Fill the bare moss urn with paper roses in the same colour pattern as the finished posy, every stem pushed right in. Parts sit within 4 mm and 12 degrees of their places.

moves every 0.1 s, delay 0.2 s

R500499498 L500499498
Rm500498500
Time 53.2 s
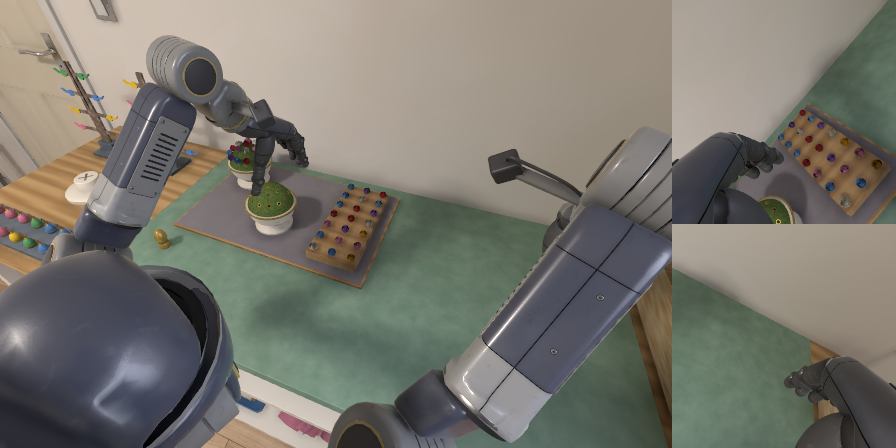C544 R572584320500600500563500578096t515488623i521606624m504606625r487607622l472604602e514586266 L477584375500600500437500422096t515512623i521394624m504394625r487393622l472396602e417586320 E539543

Ri498500500m500481499r500489501l500498501
Ri496500500m500456485r500458494l502476507
R500500499i495500500m502444462r502436467l506446496
Rm502457456r503447447l507438468
Ri498500500m502480467r502475452l504460454
Rm501495486
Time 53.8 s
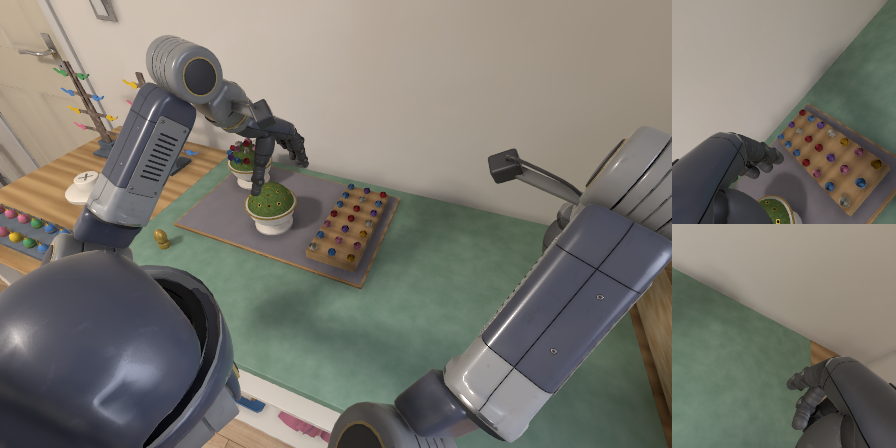C544 R572584320500600500563500578077t515488623i517605624m505554601r488552605l476565606e514586266 L477584375500600500437500422096t515512623i521394624m504394625r487393622l472396602e417586320 E539543

Rm500498493l501500485
Rm500500495r500500498l501500497
Rl501500498 B500503503
B499510512
Rr500500499l500500498 B499519524
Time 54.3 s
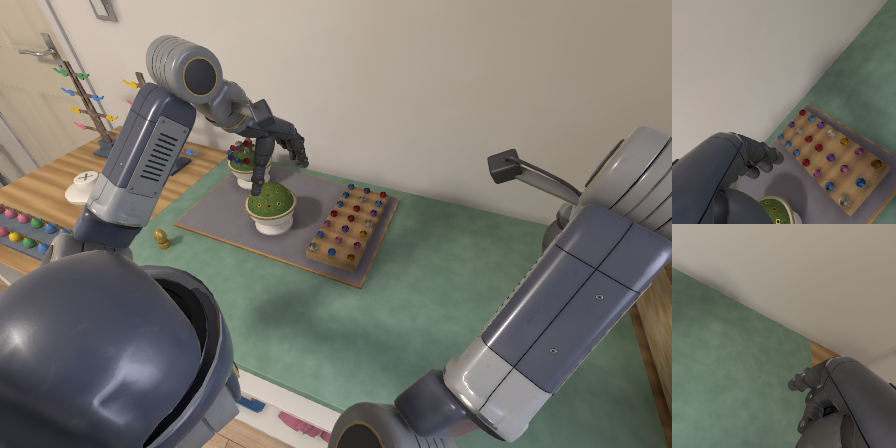C544 R572585320500600500563500578072t515488623i516605624m506543575r490540567l479539563e514586266 L477584375500600500437500422096t515512623i521394624m504394625r487393622l472396602e417586320 E539543

Rl500500498 B498529536
B497538546
B495545555
B494551561
B494555566
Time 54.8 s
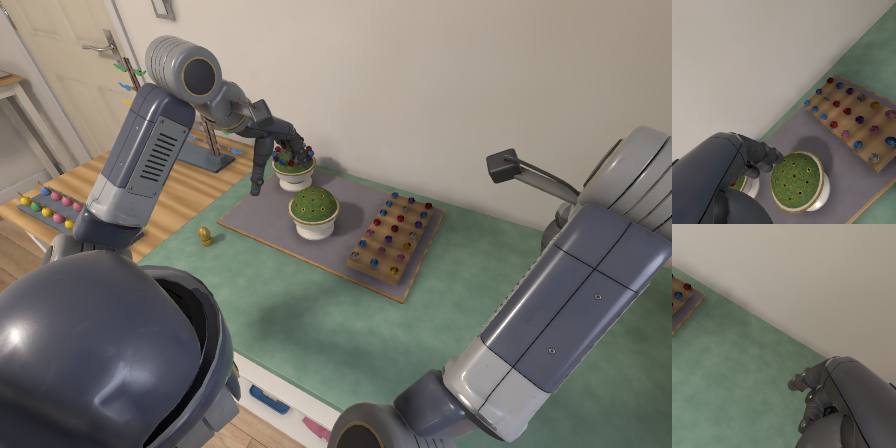C544 R572585321500600500563500578072t515488623i516605624m506543574r490540566l478539560e513586267 L476584375500600500437500422096t515512623i521394624m504394625r487393622l472396602e416586320 E539543

B494557570
B493557571
B493556569
B494553565
B495549560
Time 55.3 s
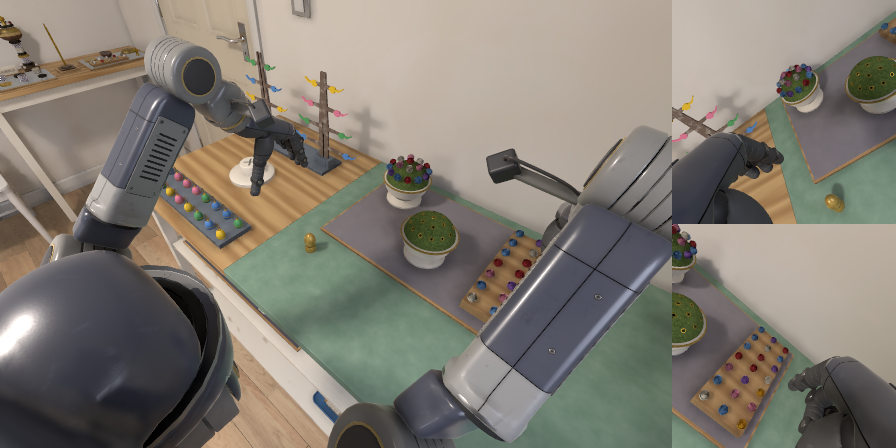C544 R572585320500600499563500578072t515488623i516605624m506543574r490540566l478539560e517586263 L476584375500600499437500422096t515512623i521394624m504394625r487393622l472396602e422586319 E539543

B495543553
B496535544
B498527534
B499518522
B500508510
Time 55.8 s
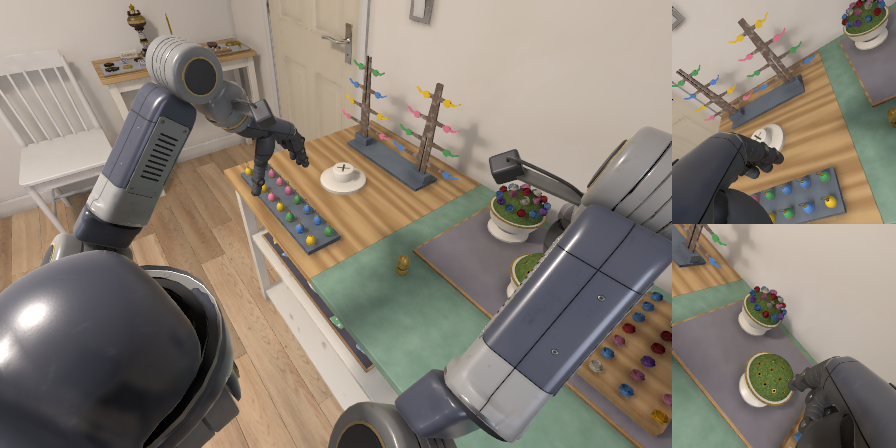C544 R573584320500600499563500578072t515488623i516605624m506543574r490540566l478539560e517586264 L477584375500600499437500422096t515512623i521394624m504394625r487393622l472396602e420586319 E539543

B501502507
B505502515
B509506528
B514509540
B517512551
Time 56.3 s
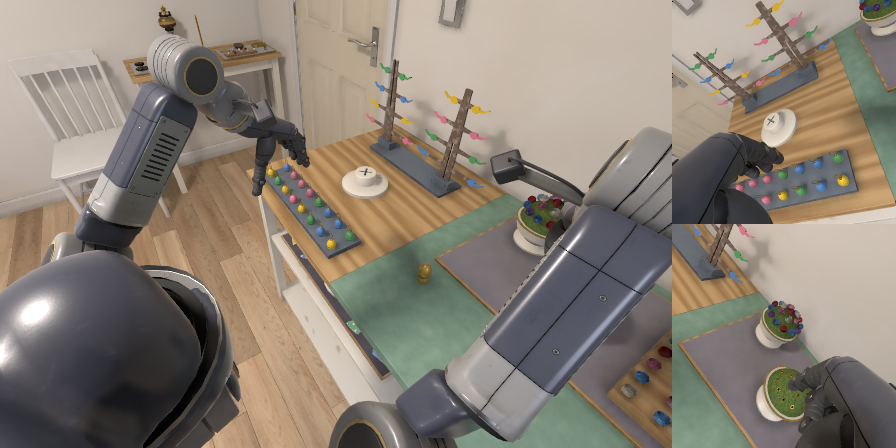C544 R573585320500600500563500578072t515488623i516605624m506543574r490540566l478539560e514586267 L477584375500600500437500422096t515512623i521394624m504394625r487393622l472396602e417586321 E539543

B519514560
B521516568
B523517573
B524517575
B524517575
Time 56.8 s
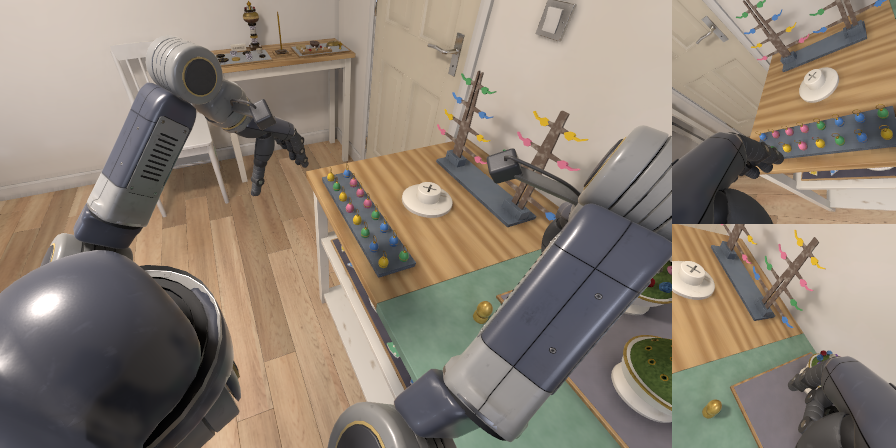C544 R572585321500600500563500578072t515488623i516605624m506543574r490540566l478539560e514586266 L477584375500600499437500422096t515512623i521394624m504394625r487393622l472396602e417586320 E539543

B523517574
B522516571
B520515564
B517513556
B514510546
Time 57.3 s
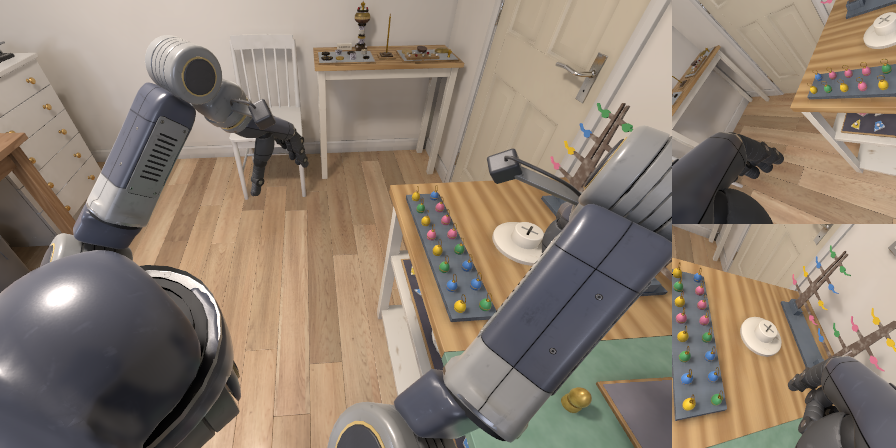C544 R572585320500600499563500578072t515488623i516605624m506543574r490540566l478539560e515586264 L477584375500600499437500422096t515512623i521394624m504394625r487393622l472396602e419586320 E539543

B511507535
B508505522
B503502509
hold
hold
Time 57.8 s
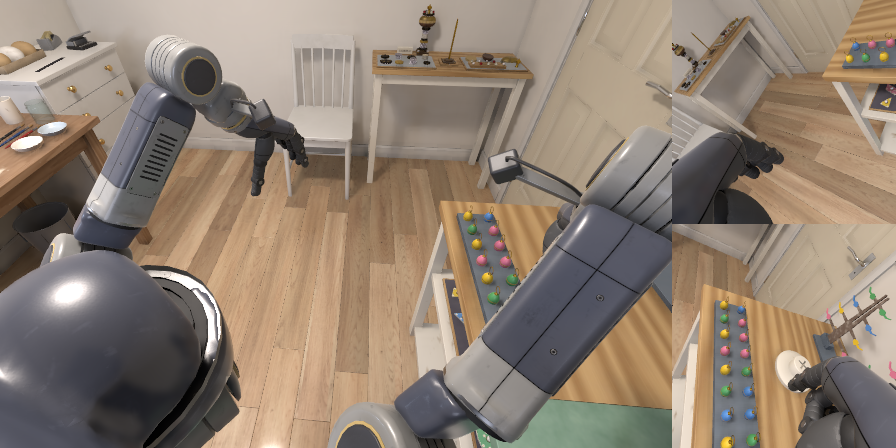C544 R572584320500600499563500578072t515488623i516605624m506543574r490540566l478539560e514586265 L477584375500600500437500422096t515512623i521394624m504394625r487393622l472396602e417586320 E539543

hold
hold
hold
hold
hold
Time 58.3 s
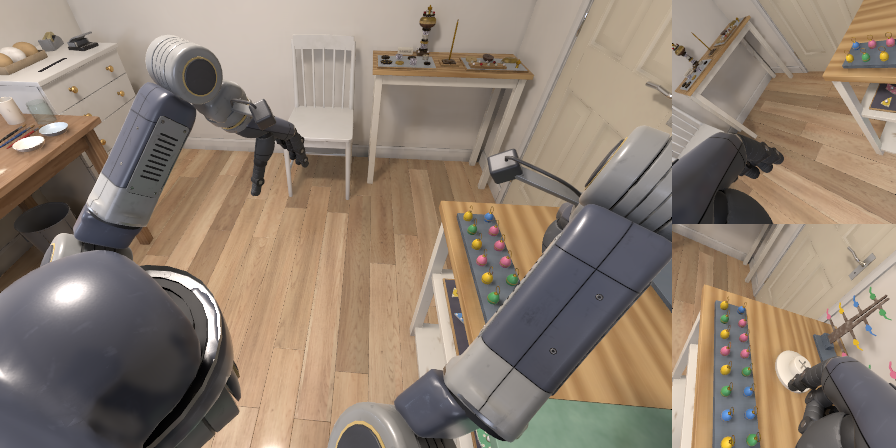C544 R572585320500600500563500578072t515488623i516605624m506543574r490540566l478539560e514586266 L477584375500600500437500422096t515512623i521394624m504394625r487393622l472396602e417586320 E539543

hold
E495500
E479500
E454500
E424500
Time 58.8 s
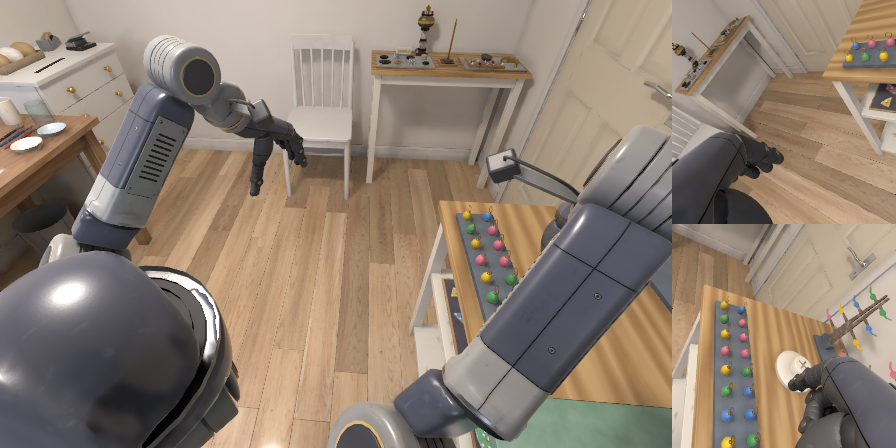C544 R571584321500600500562500578072t515488623i516605624m506543574r490540566l478539560e514586266 L475584375500600500438500422096t515512623i521394624m504394625r487393622l472396602e416586319 E538543

E395500
E370500
E351500
E339499
E335499
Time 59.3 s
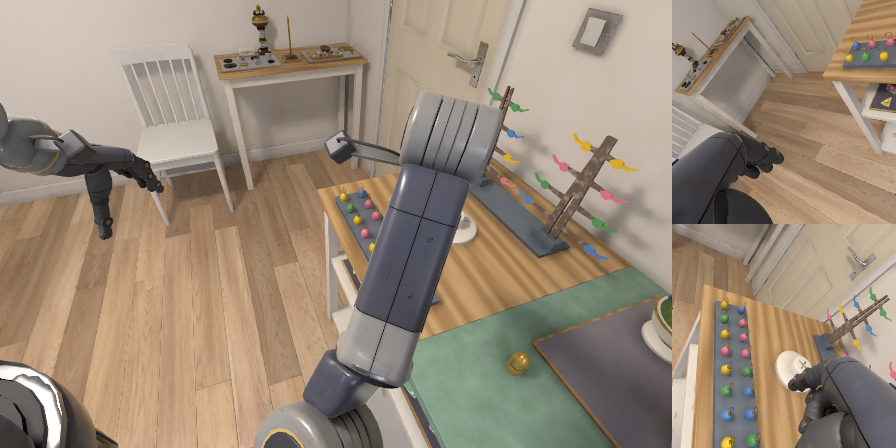C544 R520585344500600500518500598072t515488623i516605624m506543574r490540566l478539560e495586268 L410584345500600500482500402096t515512623i521394624m504394625r487393622l472396602e384586268 E510543

E338500
E349500
E366500
E391500
E420500
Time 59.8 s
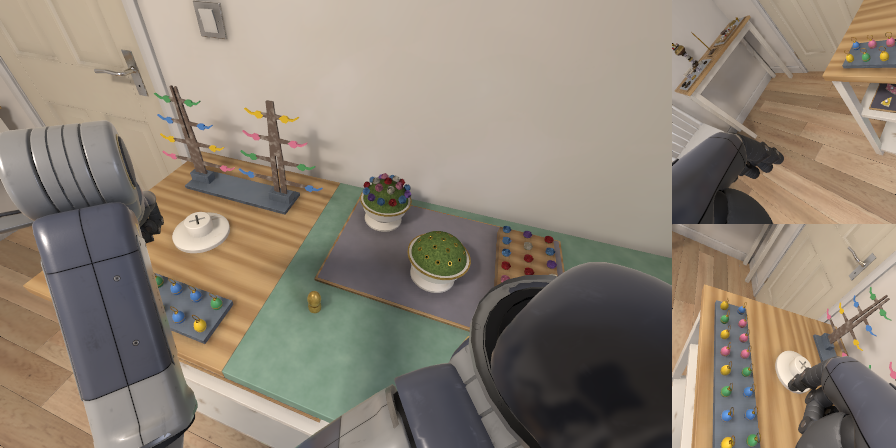C544 R434585323500600500443500582072t515488623i516605624m506543574r490540566l478539560e470586252 L355584247500600500557500418096t515512623i521394624m504394625r487393622l472396602e391586174 E465543

E452500
hold
hold
hold
hold
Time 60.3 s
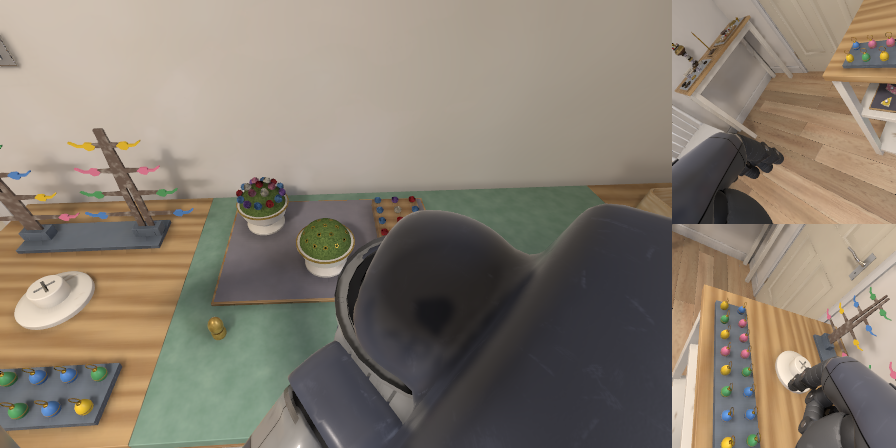C543 R401585287500600500414500551072t515488623i516605624m506543574r490540566l478539560e463587237 L361584184500600500586500449096t515512623i521394624m504394625r487393622l472396602e424586133 E440543

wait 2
R508500511500501500500t500503501i499497501
R515501523t500511501i499489501
R521502533501502499500t500511501i500489501
R526503539501503499500t500513500i500487500
R529503542501504499500t500511500i500488500e490501514
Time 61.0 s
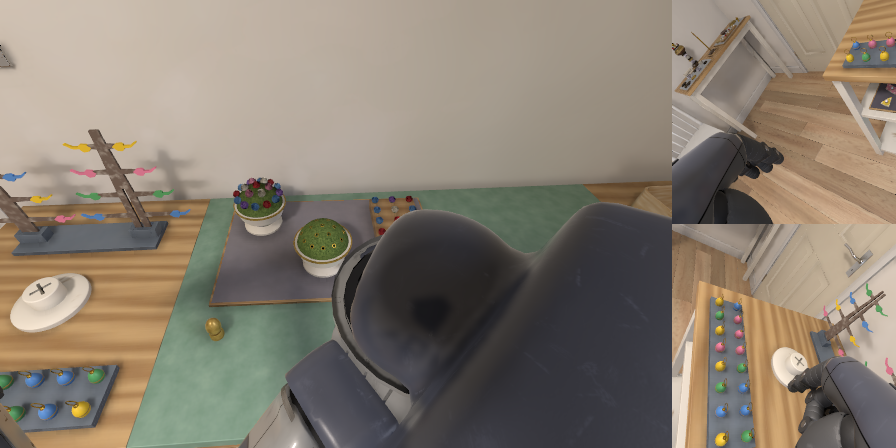C543 R403585290500600500414500551070t515489623i515604624m506543574r490540566l478539560e462587239 L361584184500600500586500450096t515512623i521394624m504394625r487393622l472396602e425586133 E440543

R531503542501504499500t500513500i500487500e490500514
R532503541501503499500t500515500i500487500e489493512
R533504541501503499500t500513500i500488500e489490510
R535504540502504499500t500510500i500489500e488491516
R536504540502504499500t500509500i500495500e487496522
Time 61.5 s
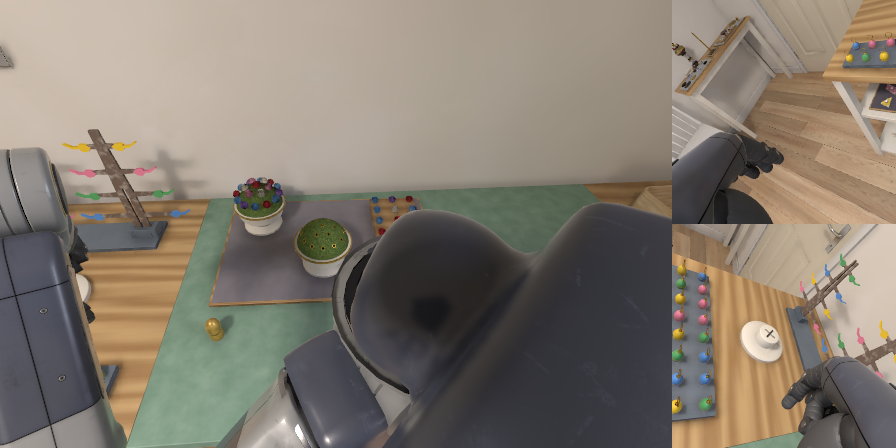C543 R419587313502600502417501556036t515511624i515581625m506543574r490540566l478539560e457587246 L361584184500600500586500450096t515512623i521394624m504394625r487393622l472396602e425586133 E440543

R537505539501503499500t500501500i500495500e486490522
R537505537501503499500t500502500e486483520
R538505535502504499500t500502500i500496500l501500499e488487524
R540505535502504498500t501512498i501489498m500500498r500501498l501500498e488493532
R541505534501504498500t500503499i500497499m500500501r500501500l500500499e489493536
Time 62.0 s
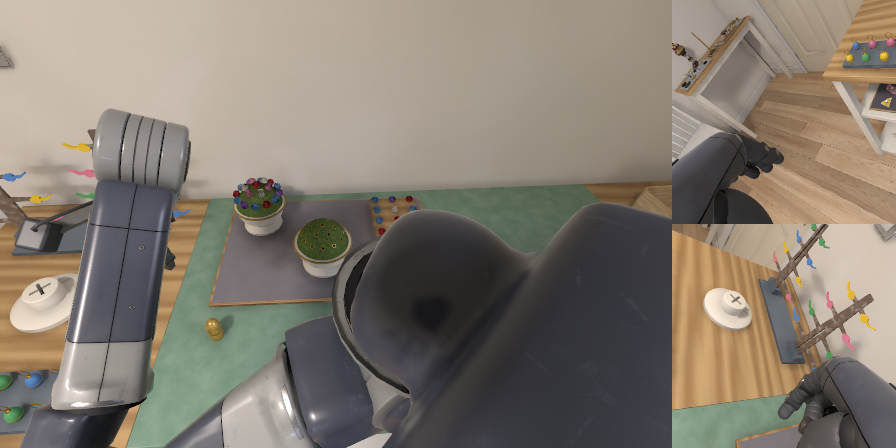C543 R438589334504600504421501561020t515521624i515570625m506543574r490540566l478539560e449580257 L361584183500600500586500450096t515512623i521394624m504394625r487393622l472396602e425586133 E440543

R541506533501504499500t500499500i500502500m500500501r500500501e490483534
R542506531502503499500i499506501l500500501e492481534
R543506530502503499500e495488541
R544506529501504499500e498494546
R545507528501504499500e502493548
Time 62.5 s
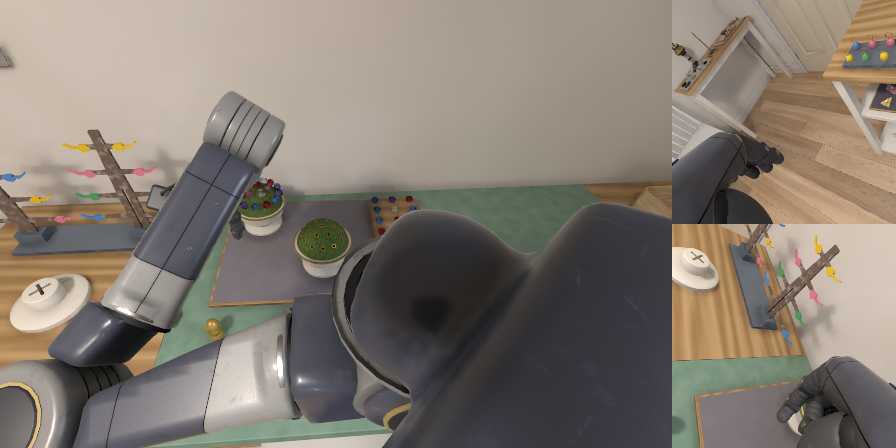C543 R457593350506600506425501566014t515526624i516567625m506543574r490540566l478539559e444573275 L361584183500600500586500450096t515512623i521394624m504394625r487393622l472396602e425586133 E440543

R546507526501503499500e502483543
R547507525502503499500e507483545
R547507523502504499500e511491545
R547508522501504498500e516498546
R548507521501503499500e520497547
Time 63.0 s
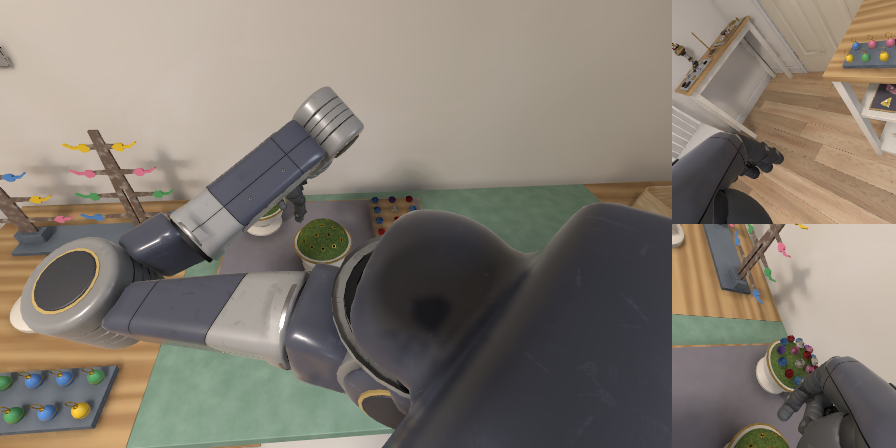C543 R481596365508599507430501571017t515524624i515569625m506543574r490540566l479539560e445566301 L361584183500600500586500450096t515512623i521394624m504394625r487393622l472396602e425586132 E440543

R549508520501503499500e523498545
R549508519502504499500
R549509517502504499500
R548508515501503499500
R545507513501503499500
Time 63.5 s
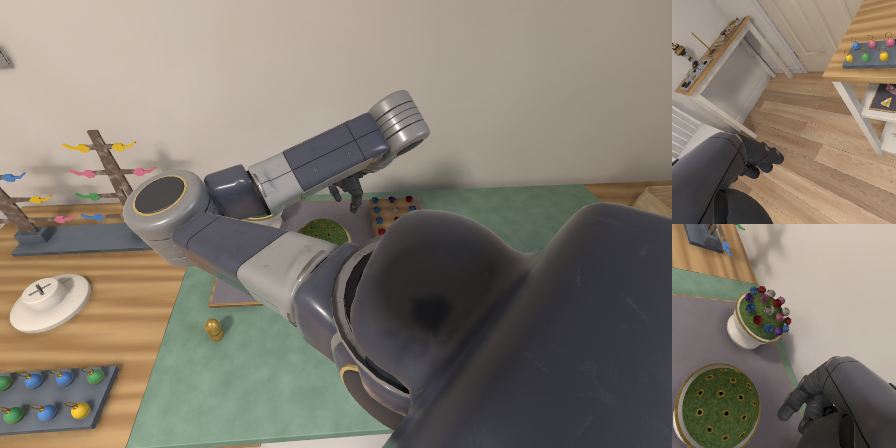C544 R509601377511599509435500576017t515524624i515569625m506543574r490540566l479539560e457565326 L361585183500600500586500450096t515512623i521394624m504394625r487393622l472396602e425586132 E440543

R538506511501503499500e527500524
R529505508501502499500e519499516
R516502503
R506500500
hold
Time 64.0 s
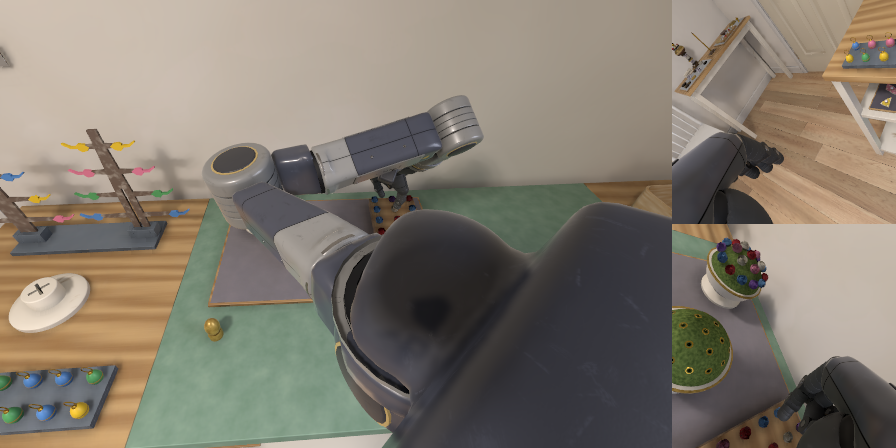C544 R531605384513599510439500579017t515524624i515569625m506543574r490540566l479539560e473565342 L361584183500600500586500450096t515512623i521394624m504394625r487393622l472396602e425586132 E440543

hold
hold
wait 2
R502500499
hold
hold
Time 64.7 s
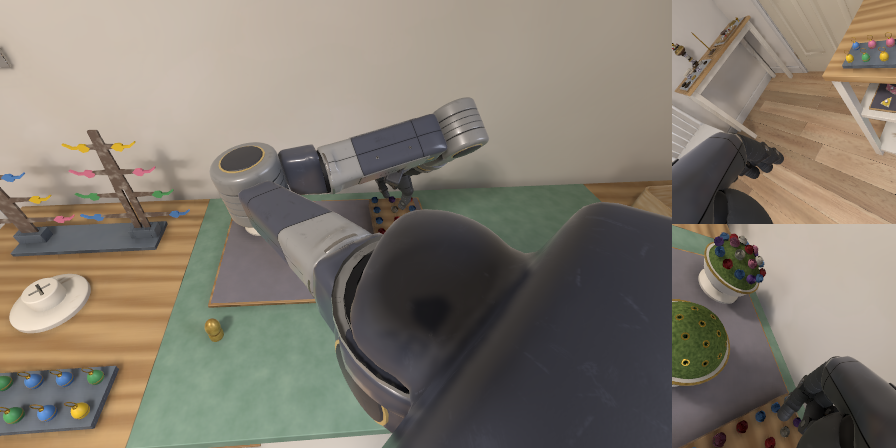C544 R532605384514599510439500579017t515524624i515569625m506543574r490540566l479539560e474565342 L361584183500600500586500450096t515512623i521394624m504394625r487393622l472396602e425586132 E440543

hold
R500505506500501500500
R500512513
R500523519500502500500
R500533523500503500500e500515498
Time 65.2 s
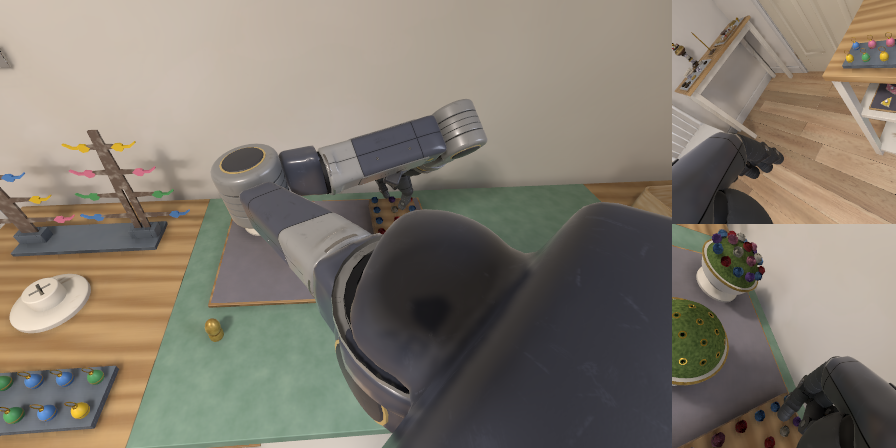C543 R532607386514599510440500580017t515524624i515569625m506543574r490540566l479539560e474566343 L361584183500600500586500450096t515512623i521394624m504394625r487393622l472396602e425586133 E440543

R499541525500503500500e501516498
R499545525501503500500e502518498
R500544521501503500500e503519498
R500541517501503500500e504518498
R500532510
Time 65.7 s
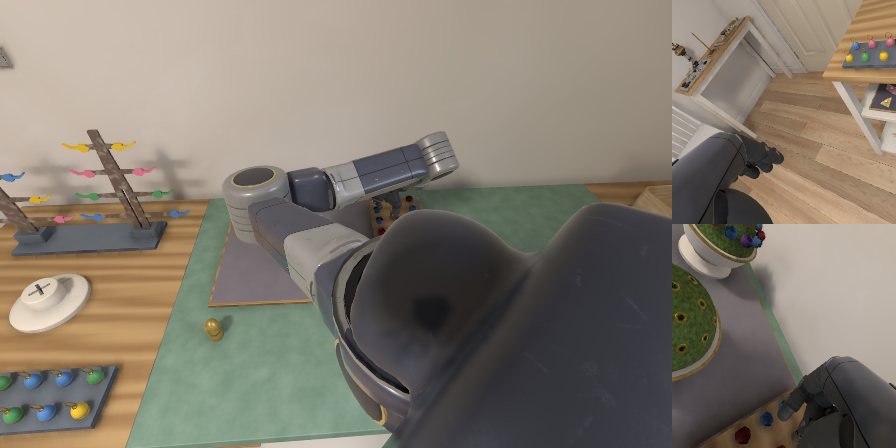C544 R532627399514599509444500583017t515524624i515569625m506543574r490540566l479539560e475574342 L361584183500600500586500450096t515512623i521394624m504394625r487393622l472396602e425586132 E440543

R501522504501502499500
R501511501
R500503500500500500500
hold
R501499499
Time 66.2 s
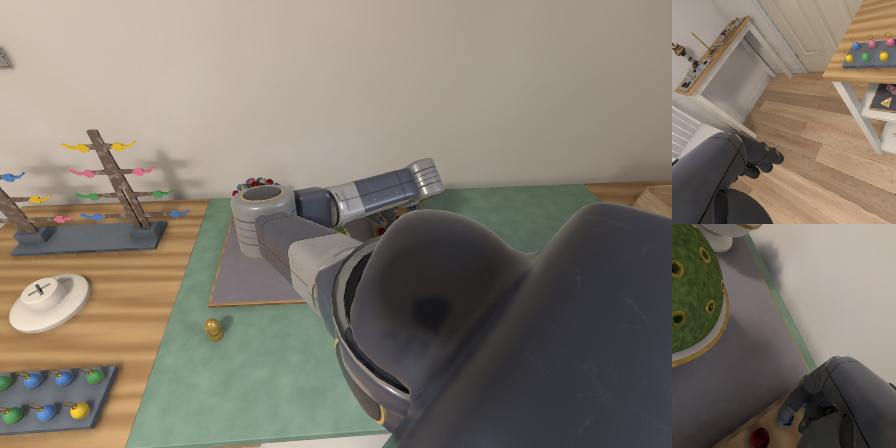C544 R532640403515598509447500585017t515524624i515569625m506543574r490540566l479539560e476581341 L361584183500600500586500450096t515512623i521394624m504394625r487393622l472396602e425586132 E440543

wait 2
R501506499
R501512499
R501514499
R501511499
R501506499
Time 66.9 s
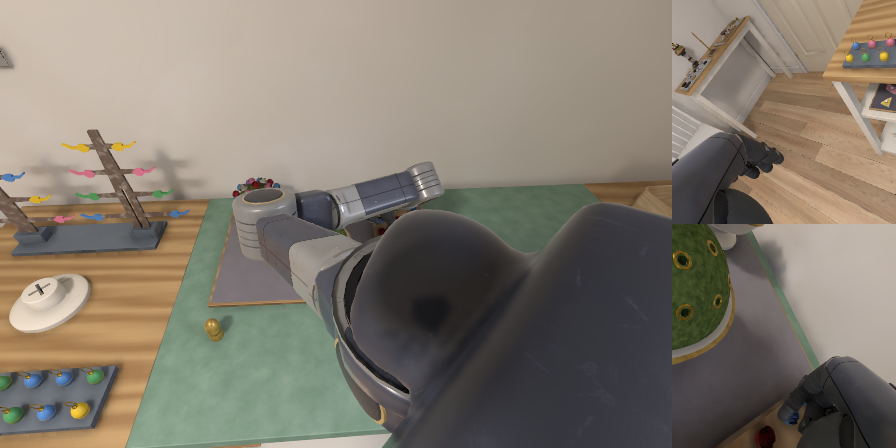C544 R532641402515598509446500584017t515524624i515569625m506543574r490540566l479539560e477582341 L361584183500600500586500450096t515512623i521394624m504394625r487393622l472396602e425586132 E440543

hold
R501500500
Rt500504500i500497500
Rt500505500i500496500
Ri500496500
Rt500504500i500496500
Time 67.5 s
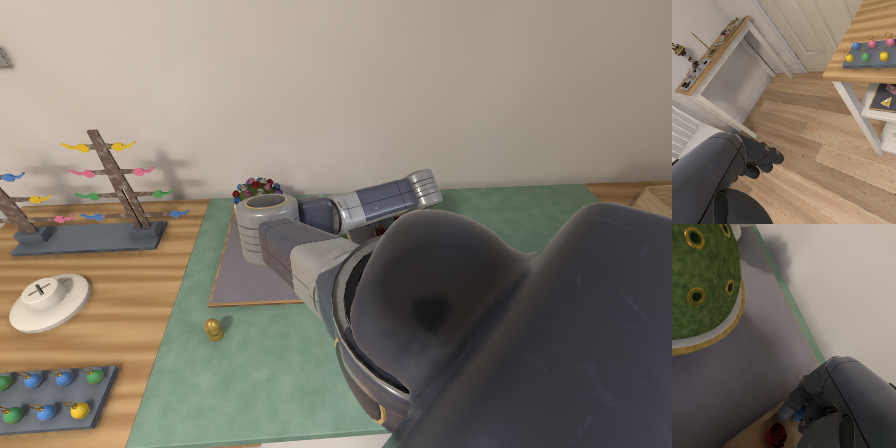C544 R532645402515598509446500584017t515524624i515569625m506543574r490540566l479539560e477584340 L361584183500600500586500450096t515512623i521394624m504394625r487393622l472396602e425586132 E440543

Rt500504500i500496500
Rt500501500i500498500r500500499
Rt500502499i500498499m500500498r500500498l500500498
Rt500503499i500496499m500500497r500500497e501512495
Ri500497499e503527489
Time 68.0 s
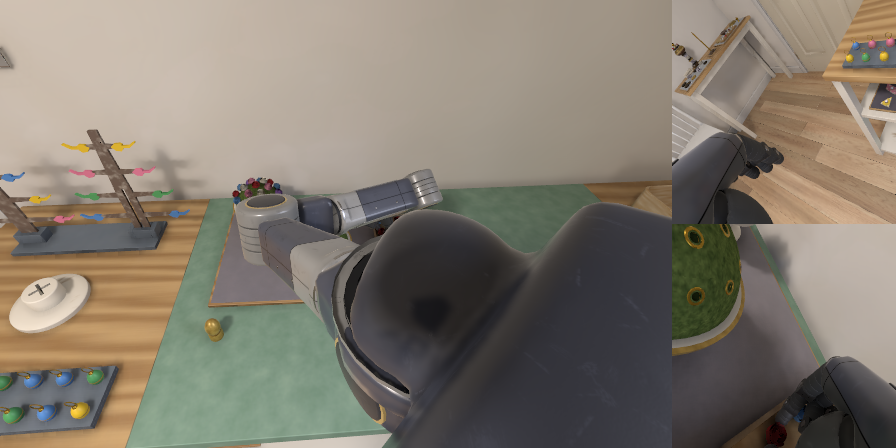C544 R532645402515598509446500584009t515530624i515564626m506543574r490540566l479539560e477584340 L361584183500600500586500450096t515512623i521394624m504394625r487393622l472396602e425586132 E440543

Rm500500498r500501498l501501498e506535486
Re509535485
Rm500500499e512533485
Re515531485
R501500500e517530485
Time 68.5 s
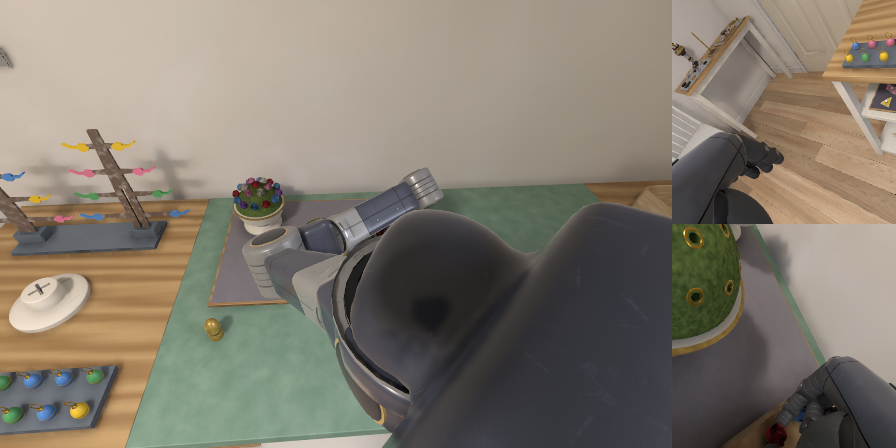C544 R532645402515598509446501584008t515530624i515563625m506544571r490541563l479540557e480597335 L361584183500600500586500450096t515512623i521394624m504394625r487393622l472396602e425586132 E440543

Re519528485
Re520525485
Re521523486
Re521521486
Re522518487
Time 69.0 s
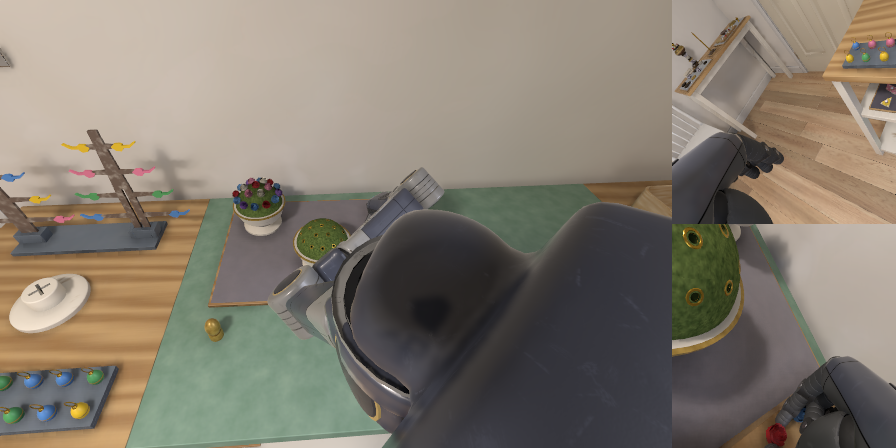C544 R532645402515598509446501584008t515531624i515562625m506544571r490541563l479540556e489613327 L361584183500600500586500450096t515512623i521394624m504394625r487393622l472396602e425586132 E440543

Re522516488
Re522514488
Re522512489
Re522511490
Re521509491
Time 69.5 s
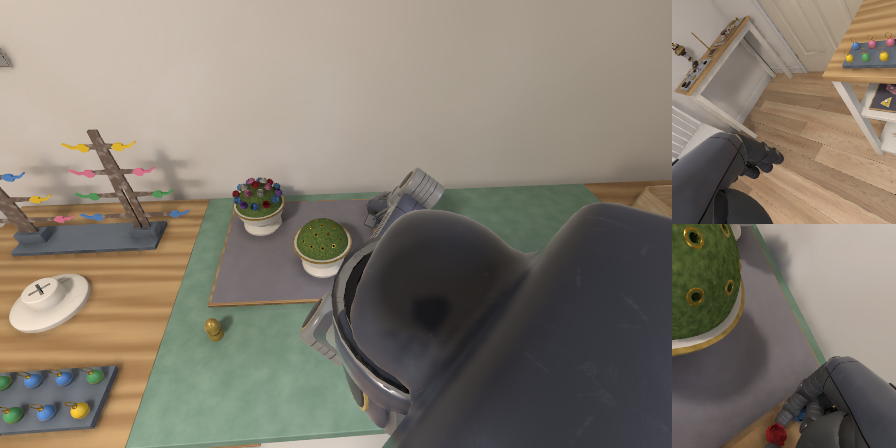C544 R532645402515598509446501584007t515531624i515562625m506544571r490541563l479540556e501622320 L361584183500600500586500450096t515512623i521394624m504394625r487393622l472396602e425586132 E440543

R501496499e515505495
R501491499e508501500
R500485500e503498505
R500480500501500501500
R501473498503499502500
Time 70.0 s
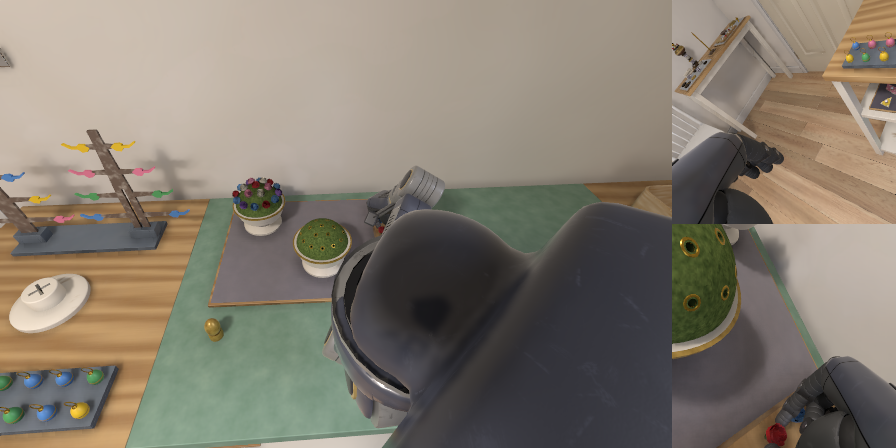C544 R532644402515598509447501585007t515531624i515562625m506544571r490541563l479540556e510626317 L361584183500600500586500450096t515512623i521394624m504394625r487393622l472396602e424586132 E440543

R501466495506497503500
R498464486511496504500
R495467476515495506500
R492474469516493507500
R490479465516493508500
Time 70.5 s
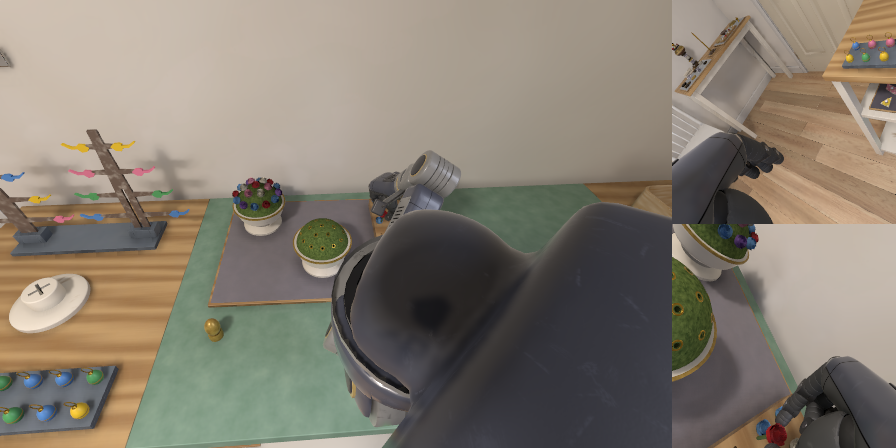C544 R531627399509597522443487581007t515531624i515562625m506544571r490541563l479540556e511625319 L361584183500600500586500450096t515512623i521394624m504394625r487393622l472396602e424586132 E440543

R489484462516493508500
R487487461516494507500
R486491461516494507500
R484495461516493508500
R482499462517493508500
